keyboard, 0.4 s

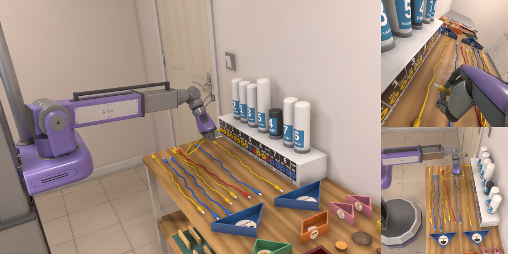R 39 703 1532, 23 96 18, 25 12 -96, 0, tips 20 36 104, 19 58 103, 7 32 70, -8 29 64, -17 31 57. Base. Camera 767, -4 38 92, 99 11 0

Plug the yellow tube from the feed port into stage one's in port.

> d17 f21 w38 q8
